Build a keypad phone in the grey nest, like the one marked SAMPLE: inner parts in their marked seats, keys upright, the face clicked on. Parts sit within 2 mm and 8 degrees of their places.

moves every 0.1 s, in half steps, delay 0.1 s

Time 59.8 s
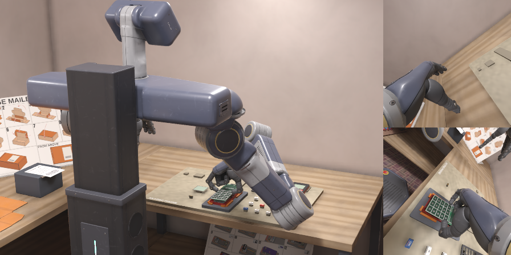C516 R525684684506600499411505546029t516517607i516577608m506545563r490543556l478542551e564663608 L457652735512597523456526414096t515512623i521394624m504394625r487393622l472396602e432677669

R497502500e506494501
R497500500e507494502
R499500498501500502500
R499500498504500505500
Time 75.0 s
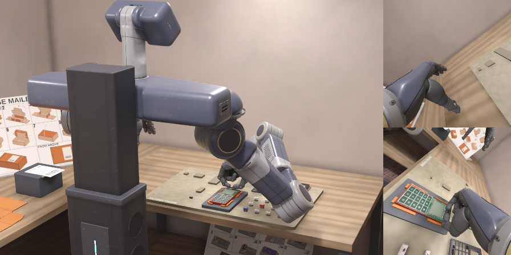C516 R531685697497600502415496553002t517534606i518558608m506543570r490541562l479540556e565661614 L457652735512597523456526414096t515512623i521394624m504394625r487393622l472396602e432677669

R499504498t500502499m500500499l500500499
Rt500501500i500499500m500500499l500500499
Rt500499500i500501500m500500501l500500501
Rt500498500i500502500m500500501l500500501
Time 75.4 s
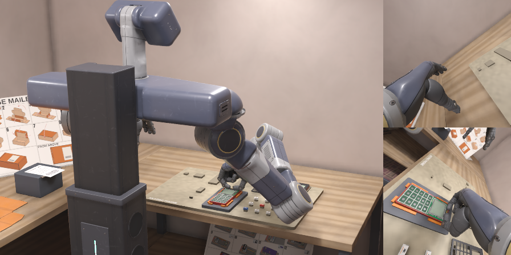C516 R531685697497600502415496553002t517533606i518558608m507543569r490541562l478540556e565661613 L457652735512597523456526414096t515512623i521394624m504394625r487393622l472396602e432677669

hold
hold
Rt500499500
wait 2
R500488497
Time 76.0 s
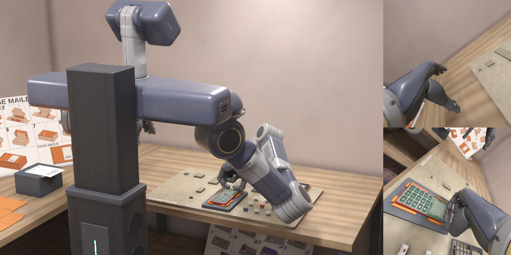C516 R531686697497600502415496553005t517531606i518560608m507543570r490541562l478540557e565661613 L457652735512597523456526414096t515512623i521394624m504394625r487393622l472396602e432677669

R504480495
R516474478t500501500i499501500m500500502r500500502l501500501
R531474457m500500503l500500501e515494469
R547484435500498500500i500501500r500500502l501499502
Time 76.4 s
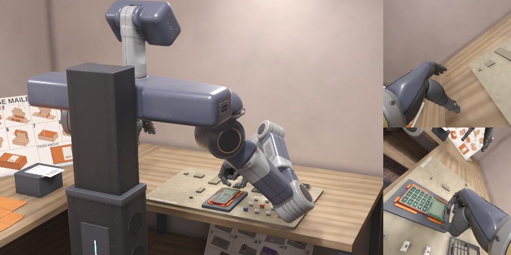C516 R534681694497600502415496553005t517532606i518561608m507543571r490541563l478540557e567660610 L457652735512597523456526414096t515512623i521394624m504394625r487393622l472396602e432677669

R559494422500496500500m500500502r500500502l500500501
R561500418l500500501
R557500423499498498500r500499501l500500501
R545502439r500499501
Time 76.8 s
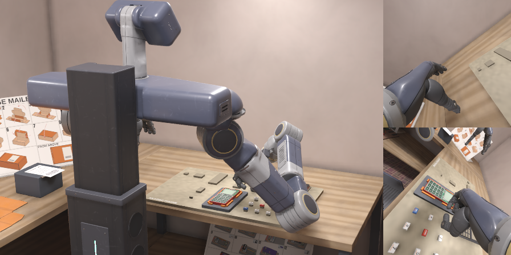C516 R547680678497600503415496552005t517532606i518561608m507543574r490541565l478540559e566663596 L457652735512597523456526414096t515512623i521394624m504394625r487393622l472396602e432677669

R530506460
R515508479498498501500e501498484
R506506491
hold
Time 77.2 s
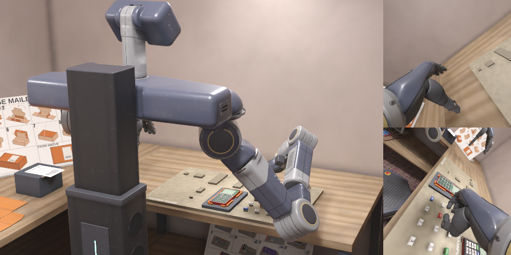C516 R552681670496600502414496551005t517532606i518561608m507543574r490540566l478539559e565664591 L457652735512597523456526414096t515512623i521394624m504394625r487393622l472396602e432677669

hold
R499500498
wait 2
R498510497502498499500
R498520494
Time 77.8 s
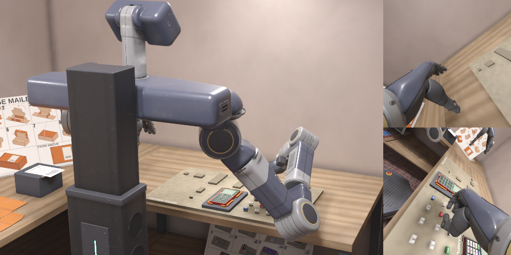C516 R553682670497600502414496551005t517532606i518561608m507543574r490540566l478539559e564664591 L457652735512597523456526414096t515512623i521394624m504394625r487393622l472396602e432677669

R498522494
R498522497
R499516498
R499508498
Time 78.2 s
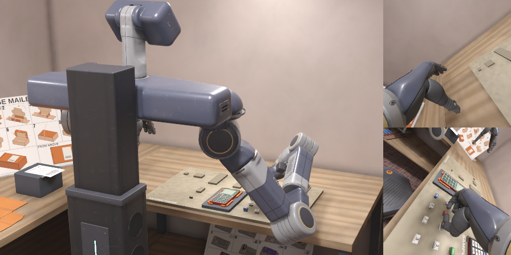C516 R553687669497600502413496550005t517532606i518561608m507543574r490540566l478539559e562666590 L457652735512597523456526414096t515512623i521394624m504394625r487393622l472396602e432677669

hold
hold
Rt500504500i500495500
Rt500505500
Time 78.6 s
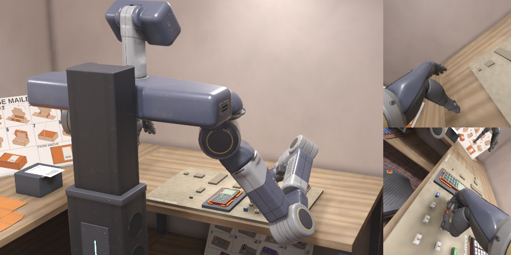C516 R553688669497600502413496550004t517533606i518561608m507543574r490540566l478539559e561666590 L457652735512597523456526414096t515512623i521394624m504394625r487393622l472396602e432677669

Ri500495500
Rt500498500i500499499
Rt501500499i501497498m500500499r500500499l501500499
Rm500500498r500500497l501500498
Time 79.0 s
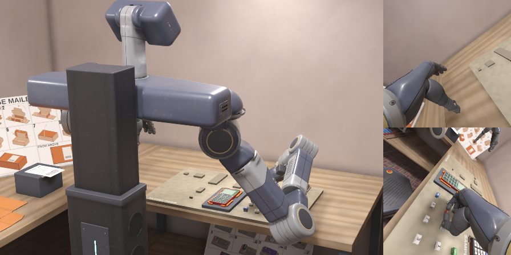C516 R553688669497600502413496550001t517534607i518558608m507543574r490540566l479539559e561666590 L457652735512597523456526414096t515512623i521394624m504394625r487393622l472396602e432677669

Rm500500497
Rt500502499i500498499l500500498
Rm500500498r500501498l500500498
hold
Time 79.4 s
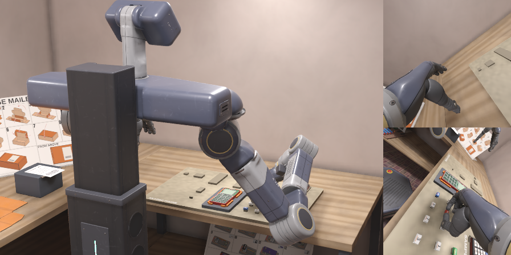C516 R553688669497600502413496550001t518534607i518557608m507543571r490540563l479540557e561666590 L457652735512597523456526414096t515512623i521394624m504394625r487393622l472396602e432677669

hold
R500492500
R497482500
R490470503499498498500
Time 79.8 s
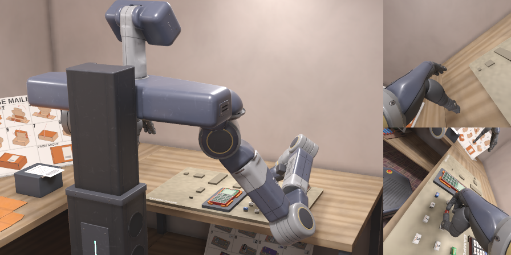C516 R553686669497600502413496550001t518534607i518557608m507543570r490541562l479540556e562666590 L457652735512597523456526414096t515512623i521394624m504394625r487393622l472396602e432677669

R479462508
R455470523500502490500
R427484536501502482500
R413494544502502479500e510492547
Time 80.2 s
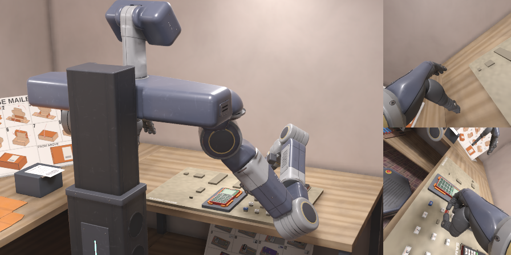C516 R543680674505600502414503550001t518534607i518557608m507543570r490541562l479540556e565664596 L457652735512597523456526414096t515512623i521394624m504394625r487393622l472396602e432677669

R417498542501502482500
R435502530502502486500
R457504519501500492500
R477504509502500496500
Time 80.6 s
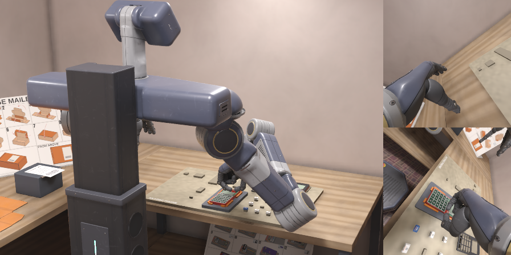C516 R530681682516599502415512551001t518534607i518557608m507543570r490541562l479540556e566662606 L457652735512597523456526414096t515512623i521394624m504394625r487393622l472396602e432677669

R492506503
R497504500500500500500
hold
hold
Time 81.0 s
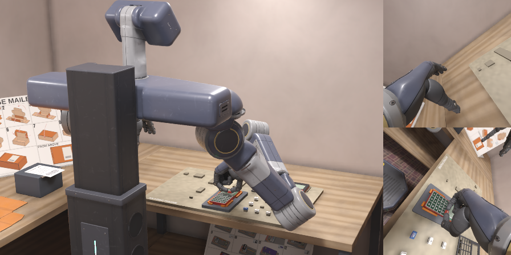C516 R529682682516599502415513551001t518534607i518557608m507543570r490541562l479540556e565663606 L457652735512597523456526414096t515512623i521394624m504394625r487393622l472396602e432677669

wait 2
R499508498503496498500
R498514497506494495500
R496514495
R498510497
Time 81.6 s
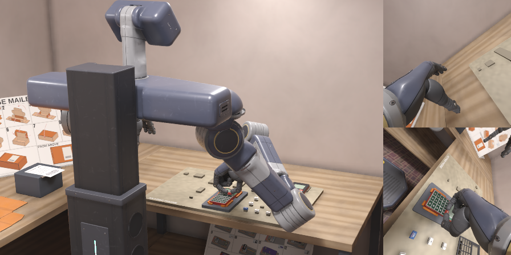C516 R528684682518598506414513549001t518534607i518557608m507543570r490541562l479540556e564664604 L457652735512597523456526414096t515512623i521394624m504394625r487393622l472396602e432677669

R496504498
R493500498
Rt500501500i500499500
Rt500499500i500501500
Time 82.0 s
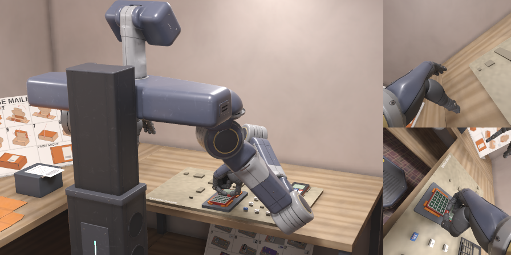C516 R528685682518598506414513549001t518534607i518557608m507543570r490541562l479540556e564664604 L457652735512597523456526414096t515512623i521394624m504394625r487393622l472396602e432677669

Rt500498500i500502500
Rt500497500i500503500
R499500498t500499500i499503500m500500502r500500502l500500501
Rt500501500l500500502
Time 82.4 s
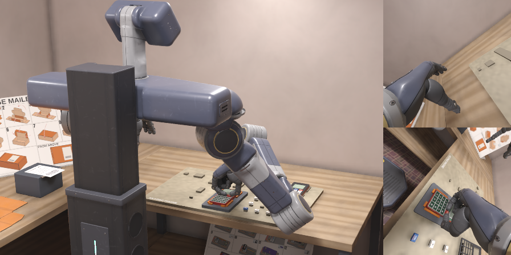C516 R528685682518598506414513549005t518531607i518559608m507543570r490541562l479540556e563664604 L457652735512597523456526414096t515512623i521394624m504394625r487393622l472396602e432677669

Rm500500502
Ri500501500m500500502r500500502l500500502
hold
hold
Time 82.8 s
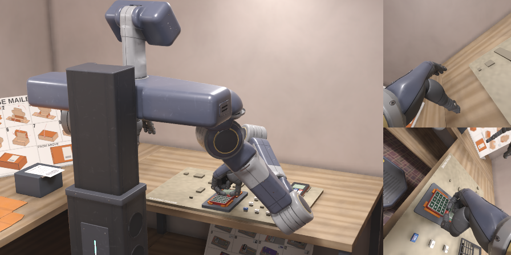C516 R528685682518598506414513549004t518533607i518561608m507543573r490541564l479539558e563665604 L457652735512597523456526414096t515512623i521394624m504394625r487393622l472396602e432677669

hold
R499490498
R501480494
R512478479498500504500m500500501l500500501
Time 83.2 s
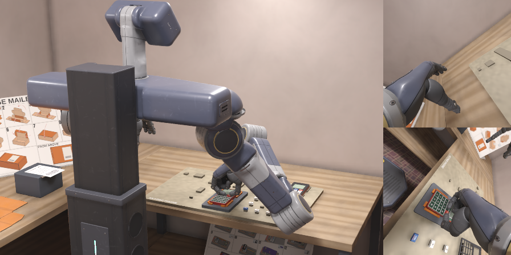C516 R528683682518598506414513549004t518533607i518562608m507543573r490541565l479540559e564664605 L457652735512597523456526414096t515512623i521394624m504394625r487393622l472396602e432677669

R526480461498500511500r500500501
R542488439497502520500
R551496427495502524500e481514427
R542502439494502519500
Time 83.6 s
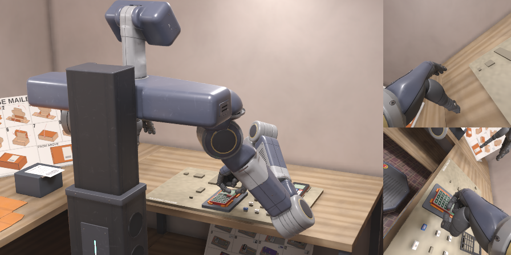C516 R534680672508600504413505550004t518533607i518562608m507543574r490541566l478539560e561667592 L457652735512597523456526414096t515512623i521394624m504394625r487393622l472396602e432677669

R526506461495500514500
R512508479
R504506492
R500504497
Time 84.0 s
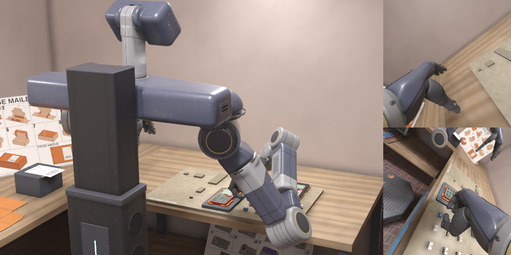C516 R539682664499600501413499550004t518533607i518562608m507543574r490541566l478539560e559668587 L457652735512597523456526414096t515512623i521394624m504394625r487393622l472396602e432677669

hold
hold
hold
hold
R497494502
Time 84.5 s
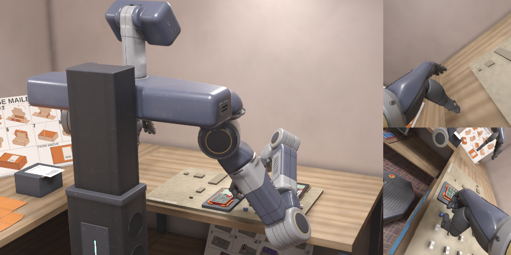C516 R539682664499600501413499550004t518533607i518562608m507543574r490541566l478540560e559668587 L457652735512597523456526414096t515512623i521394624m504394625r487393622l472396602e432677669

R492490509
R480490527500498500500
R470494547500496503500
R461498561501496504500
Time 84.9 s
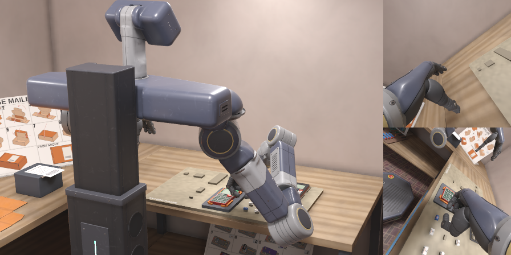C516 R536680670499600501413499548004t518533607i518562608m507543574r490541566l478540560e562666594 L457651735512597523456526414096t515512623i521394624m504394625r487393622l472396602e432677669

R457502567502496503500
R465506553503496500500
R477510532
R488510514
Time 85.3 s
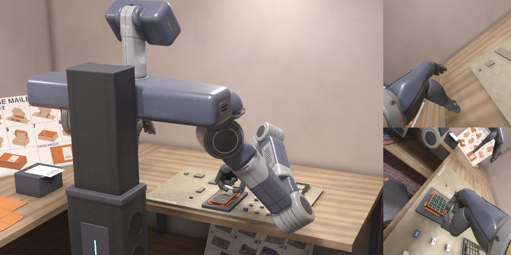C516 R528682682497600501411497546004t518533607i518562608m507543574r490541566l478540560e564664604 L457652735512597523456526414096t515512623i521394624m504394625r487393622l472396602e432677669

R497508502501500502500
hold
R499502498
hold
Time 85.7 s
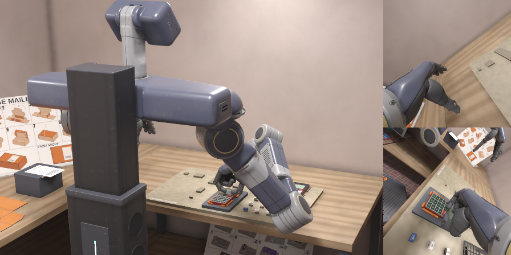C516 R528683683497600501411496546004t518533607i518562608m507543574r490541566l478540560e563665604 L457652735512597523456526414096t515512623i521394624m504394625r487393622l472396602e432677669

hold
R499498498
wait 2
R499504498
R500510497
R502508496
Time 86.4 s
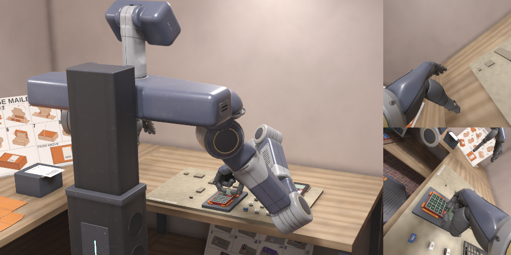C516 R528684683497600502411496546004t518533607i518562608m507543574r490541566l478540560e563665604 L457652735512597523456526414096t515512623i521394624m504394625r487393622l472396602e432677669

R505502496
R505498496
R505498496
R502496496
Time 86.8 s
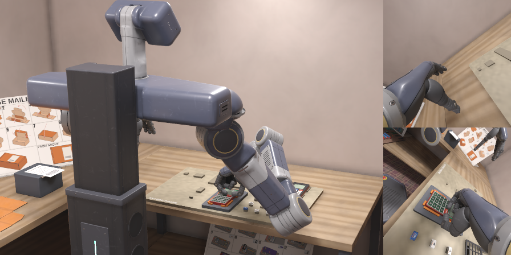C516 R529685682497600502411496546004t518533607i518562608m507543574r490541566l478540560e563665603 L457652735512597523456526414096t515512623i521394624m504394625r487393622l472396602e432677669

R500496497
R499496498
hold
hold
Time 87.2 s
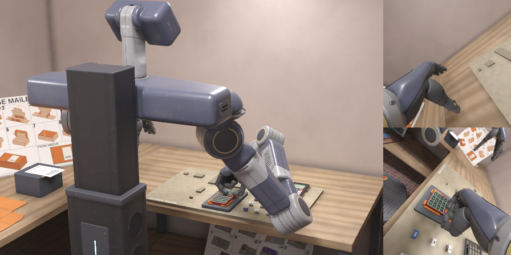C516 R529684682497600502411496546004t518533607i518562608m507543574r490541566l478540560e563665603 L457652735512597523456526414096t515512623i521394624m504394625r487393622l472396602e432677669

hold
R499490498
R502482493
R514482475500502497500e508494484
R525486454500504497500e501502462
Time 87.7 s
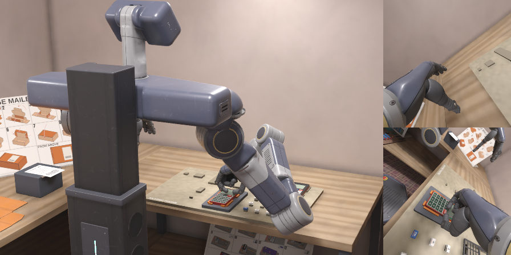C516 R530682681497600502411497546004t518533607i518562608m507543574r490541566l478540560e564664602 L457652735512597523456526414096t515512623i521394624m504394625r487393622l472396602e432677669

R533492433499506498500
R535498427499506498500
R530502443499504498500
R520506463
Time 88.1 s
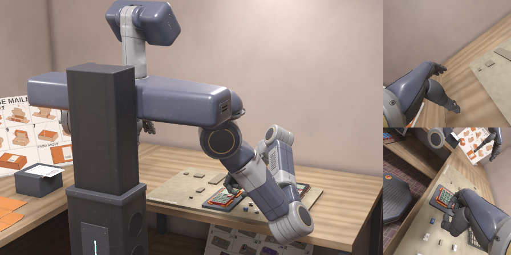C516 R537680667499600502413498550004t518533607i518562608m507543574r490541566l478540560e559668589 L457651735512597523456526414096t515512623i521394624m504394625r487393622l472396602e432677669

R509508481497500500500
R502508493
R500504497499500498500
hold
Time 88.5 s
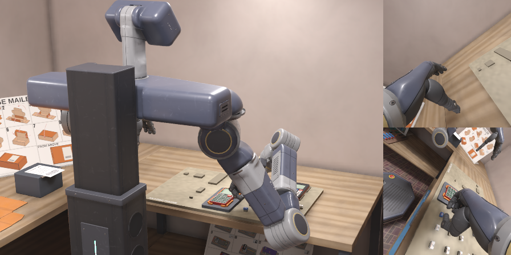C516 R539682664499600501414499550004t518533607i518562608m507543574r490541566l478540560e558669587 L457652735512597523456526414096t515512623i521394624m504394625r487393622l472396602e432677669

hold
hold
hold
R499510498
R498522497
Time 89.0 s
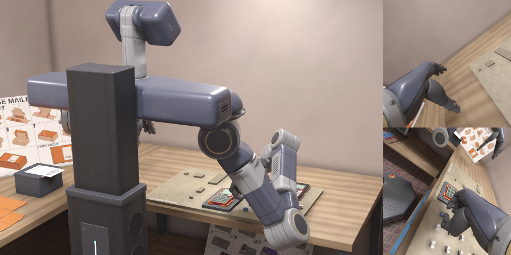C516 R539682664499600501414499550004t518533607i518562608m507543574r490541566l478540560e557669587 L457652735512597523456526414096t515512623i521394624m504394625r487393622l472396602e432677669

R496524498
R499520498
R499514498
R499508498
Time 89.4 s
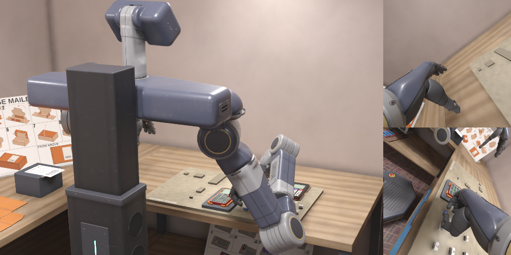C516 R539687664499600501414499550004t518533607i518562608m507543574r490541566l478540560e554671586 L457652735512597523456526414096t515512623i521394624m504394625r487393622l472396602e432677669

hold
hold
Rt500504500i501496500
Rt500505500i501495500
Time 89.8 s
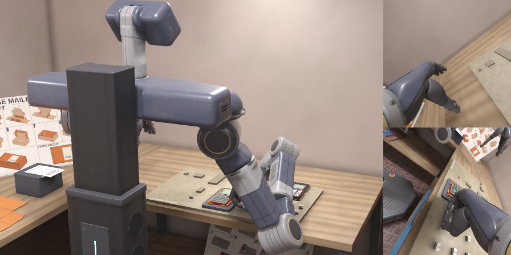C516 R539688664499600501414499550003t518533607i518561608m507543574r490541566l478540560e554671586 L457652735512597523456526414096t515512623i521394624m504394625r487393622l472396602e432677669

Ri500495500
Rt500499500i500499500
Rt500500498i500498498m500500499r500500499l501500499
Rm500500498r500500497l501500498
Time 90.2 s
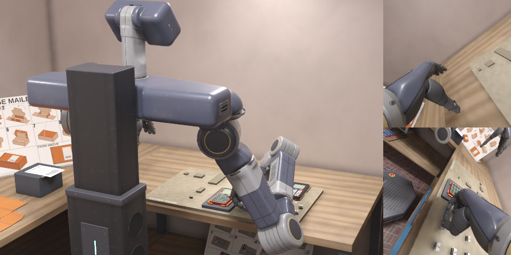C516 R539688663499600501414499550001t517535607i518559608m507543574r490541566l479540559e554671586 L457652735512597523456526414096t515512623i521394624m504394625r487393622l472396602e432677669

Rt500501499i500497499m500500497l500500497
Rr500500497
Rm500500498l500500498
Rm500501498
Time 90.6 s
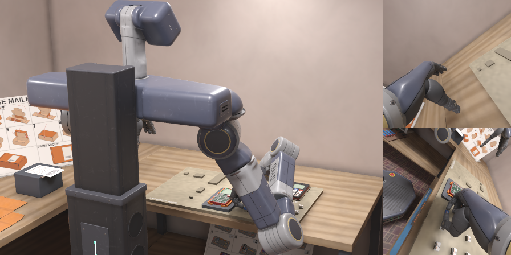C516 R539688664499600501414499550001t517534606i518558608m507543571r491541562l478540557e554671586 L457652735512597523456526414096t515512623i521394624m504394625r487393622l472396602e432677669

hold
R500498500
R500492500
R497484500
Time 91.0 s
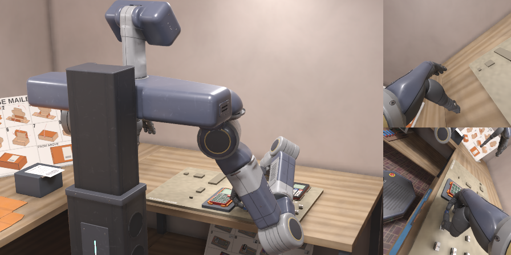C516 R539687664499600501414499550002t517534607i518557608m507544569r491541562l479540556e554671586 L457652735512597523456526414096t515512623i521394624m504394625r487393622l472396602e432677669

R494472502
R488464511
R472470536501500492500e539476539
R455482561502500483500
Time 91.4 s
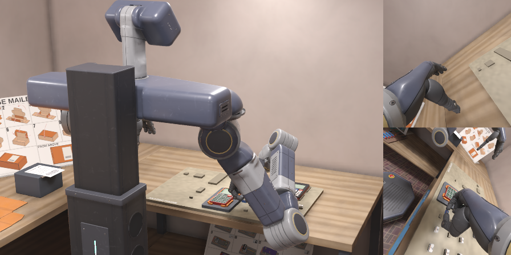C516 R536681668502600501414501550002t517534607i518557608m507544569r491541562l479540556e560667591 L457651735512597523456526414096t515512623i521394624m504394625r487393622l472396602e432677669

R447492569503500480500
R446500568502502483500
R459502553503502488500
R474504532504500492500
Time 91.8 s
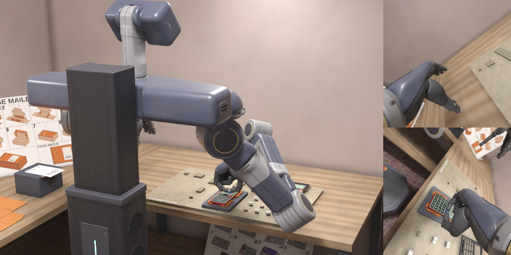C516 R526681682515599502415512551002t517534607i518557608m507544569r491541562l479540556e565663607 L457652735512597523456526414096t515512623i521394624m504394625r487393622l472396602e432677669

R486506515502500496500
R495506506
R498502501
hold
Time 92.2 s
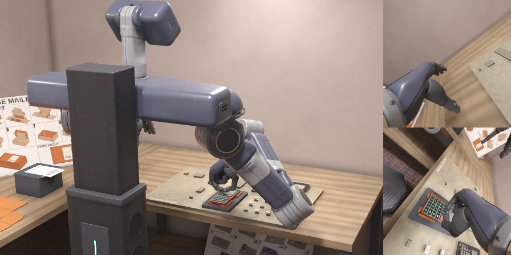C516 R525682684516599503415513551002t517534607i518557608m507544569r491541562l479540556e565662609 L457652735512597523456526414096t515512623i521394624m504394625r487393622l472396602e432677669

hold
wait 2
R499508498
R498516497502498499500
R498516497
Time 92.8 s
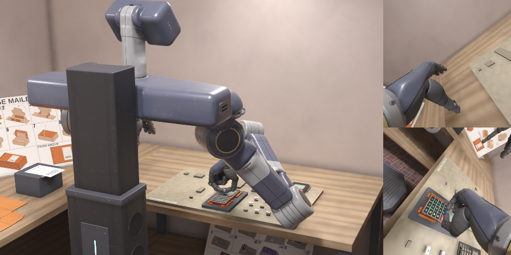C516 R525683684517599503415513550002t517534607i518557608m507544569r491541562l479540556e564663608 L457652735512597523456526414096t515512623i521394624m504394625r487393622l472396602e432677669

R496510498
R496504498
R495500496i500499499
Rt500501500
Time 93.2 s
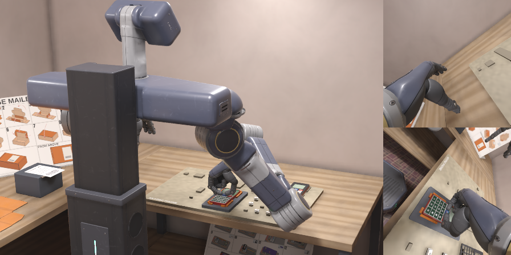C516 R524685684517599504414513550002t517534607i518557608m507544569r491541562l479540556e563664607 L457652735512597523456526414096t515512623i521394624m504394625r487393622l472396602e432677669

Rt500499500i500501500
Rt500498500i500503500
Rt500497500
Rt500499500i499503500
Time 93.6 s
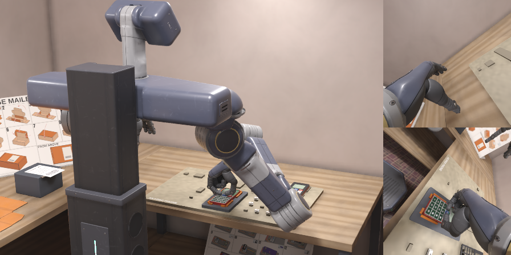C516 R524685684517599503414513550005t517532607i518559608m507544569r491541562l479540556e563664607 L457652735512597523456526414096t515512623i521394624m504394625r487393622l472396602e432677669

hold
Rt500501500i499502501
Rm500500501
Ri499502501
hold
R499498498
